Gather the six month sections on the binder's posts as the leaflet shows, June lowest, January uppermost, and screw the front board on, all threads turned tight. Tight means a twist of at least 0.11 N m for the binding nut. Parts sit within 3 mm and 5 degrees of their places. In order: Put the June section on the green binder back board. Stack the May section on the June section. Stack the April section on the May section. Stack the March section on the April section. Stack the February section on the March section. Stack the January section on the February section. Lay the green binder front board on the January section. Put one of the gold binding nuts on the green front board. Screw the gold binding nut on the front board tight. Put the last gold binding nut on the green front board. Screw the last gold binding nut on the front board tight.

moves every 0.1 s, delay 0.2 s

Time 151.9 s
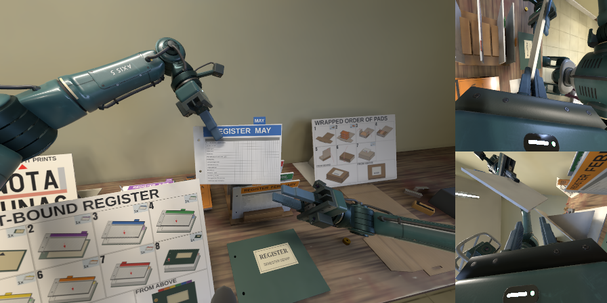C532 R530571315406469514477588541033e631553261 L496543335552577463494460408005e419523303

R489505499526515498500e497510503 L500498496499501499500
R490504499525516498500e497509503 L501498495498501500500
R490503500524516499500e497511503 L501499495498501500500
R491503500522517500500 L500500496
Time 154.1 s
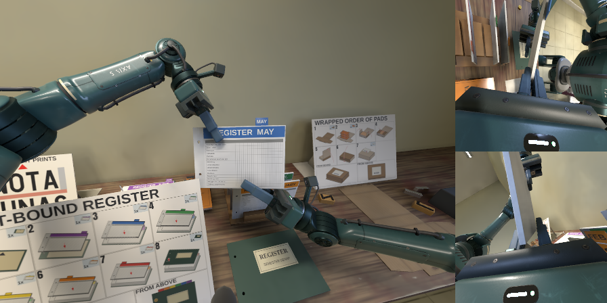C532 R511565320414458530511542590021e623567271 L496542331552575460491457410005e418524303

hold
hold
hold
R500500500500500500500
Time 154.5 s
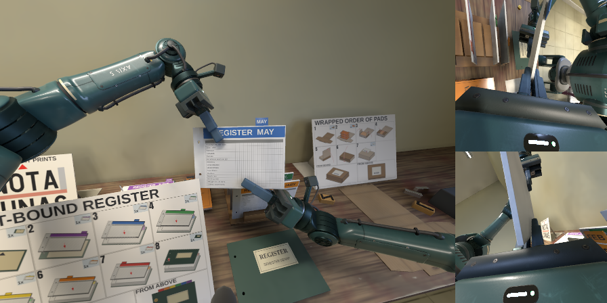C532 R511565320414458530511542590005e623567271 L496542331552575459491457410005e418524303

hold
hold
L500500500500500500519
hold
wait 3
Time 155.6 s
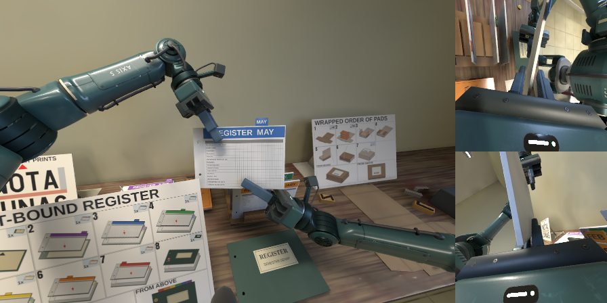C532 R511565320414459530511542590005e623567271 L496541332552575459491457410024e419523303

L500472513
R500499502497500501500 L500474512501499500500
R500497505493500501500e500497502 L502480507502499500500
R498496508489500501500e500496503 L504488503503498500500
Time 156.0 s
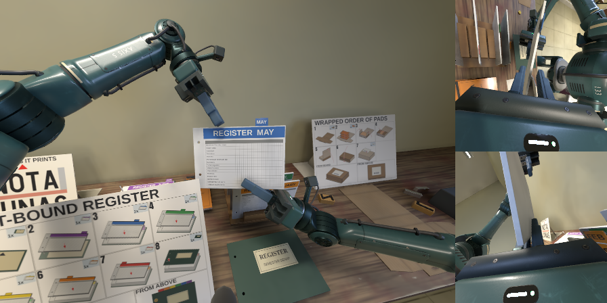C532 R511565321414459531511544589005e623567271 L496531337553575460491458410024e426517303

R497494510485499502500 L505495501503498500500
R494491511483499503500 L506501501503498500500
R491488512483498503500 L507507502503498500500
R486488512482497502500 L508511503504498500500
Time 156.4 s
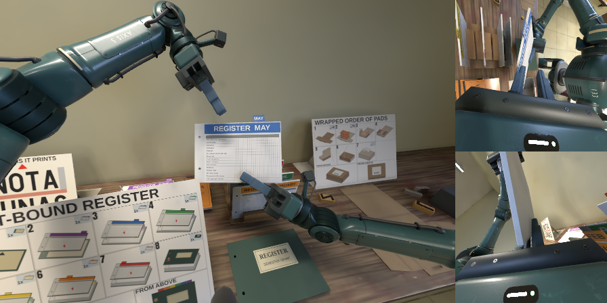C532 R510562325415464539509562578005e623566272 L498527337553577464494461408024e427515303

R482488512482496502500 L509513505504498501500
R478489512483496502500e487502518 L510514505504498501500
R475491512483495502500 L511514506504497500500
R471495512484495501500 L510513507504497500500
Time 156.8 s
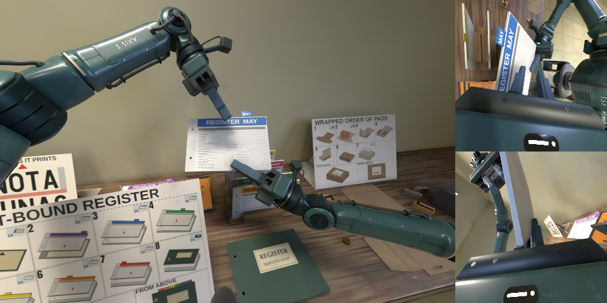C532 R504558330414471543503579561005e621566276 L502532339554579470497466406024e427516303

R468499512485495499500 L510511507504498501500
R466503512487495497500 L511509506504498501500
R464507513489496495500e473467535 L510509506505497500500
R463511514490497493500e469458535 L509510505505497500500
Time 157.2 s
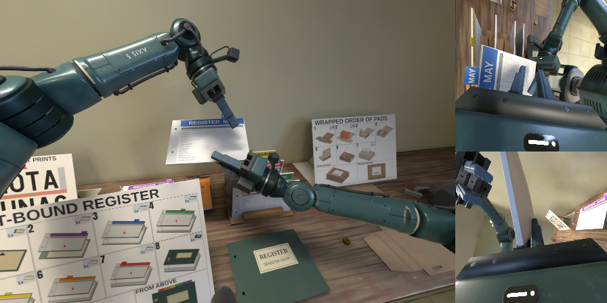C532 R488556336411482541499592538005e609564290 L507538342554581477501472404024e428517304

R463514514492499492500e464455532 L509511504504498501500
R465517512494501491500e459454528 L509512502504498501500
R466520511497504491500e457456523 L509515500504498501500
R468522508500505493500e455468518 L507518499504498501500
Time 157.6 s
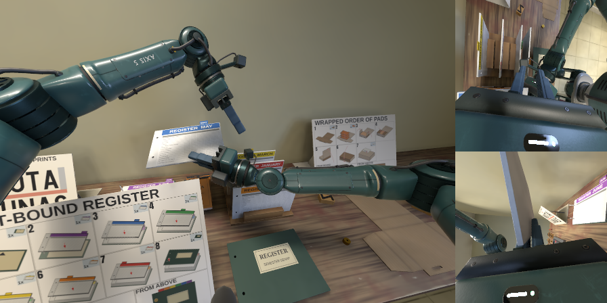C532 R472562341408497540509596527005e594546304 L511543344554583484505479402024e429518304

R470524505502506495500e456485514 L507520499504498501500e496503500
R473525501503506497500e462503511 L507521499504498501500e496502500
R475528496503504500500e468519508 L507522498504498501500
R479532494502502503500 L507523499504498501500
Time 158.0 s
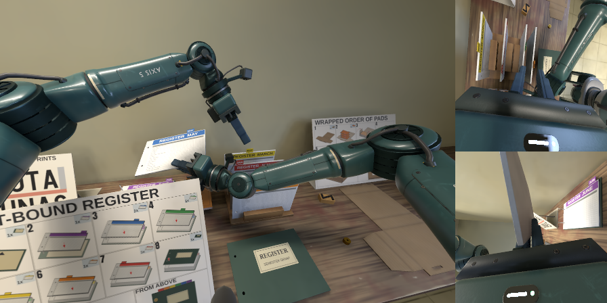C532 R460570343411503546518595527005e580537309 L514550344553584490507484402024e428519304

R482533495501500507500 L506522500504498501500
R479532496499499508500 L507521499504498501500
R473530498495498507500 L507521500504498501500
R466526499492497505500 L506520501503498501500
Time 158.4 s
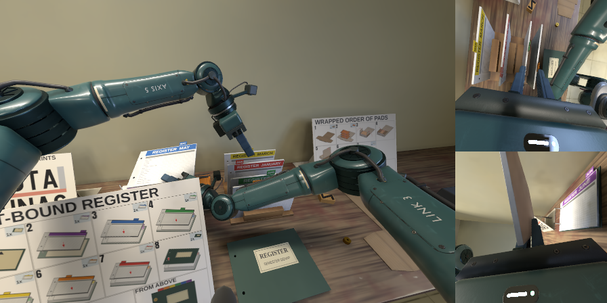C532 R449585341412496548511595528005e565554311 L517560343551586498511491401024e427522305

R462523501491497503500 L506517501503498500500
R462522503490496501500 L506515501504498500500
R464522505489495499500 L506513500504498501500
R469522506489496497500 L505511500503498501500
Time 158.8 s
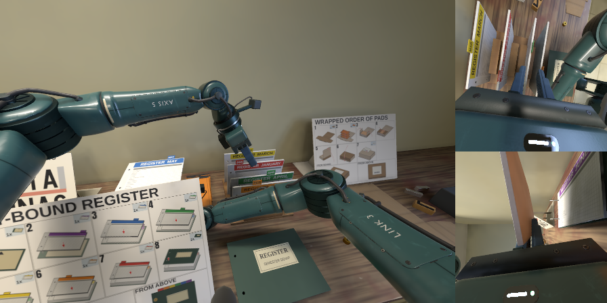C532 R433596341410497544505599515005e551566309 L520568344550586504514496401024e427523306

R474522506490497495500 L504509501
R483516505493498496500e478501494 L503506501501499500500
R493507503e489498497 L502503500501500500500
Re498499499
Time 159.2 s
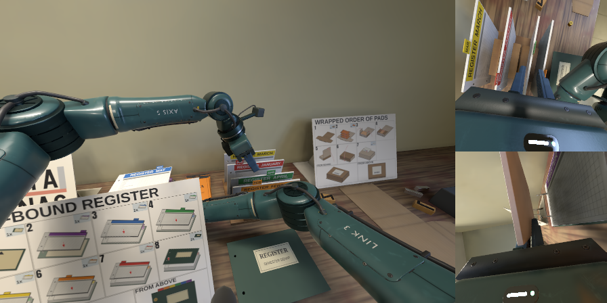C532 R422605343408508539509600501005e540569305 L522572344550586508516499401024e429524306

hold
hold
hold
R499503501
R498507502500500499500
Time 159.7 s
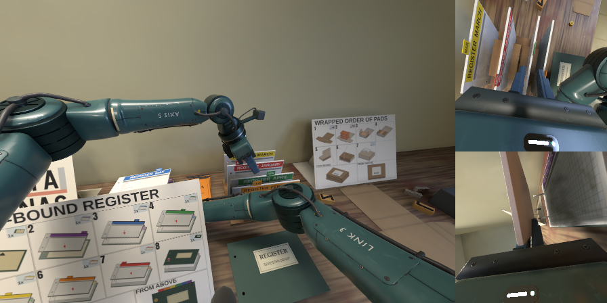C532 R422606344408509539510600501005e539570305 L522573344550587508516500401024e429524306

R498508501
R499506500
R500505500
R500505500
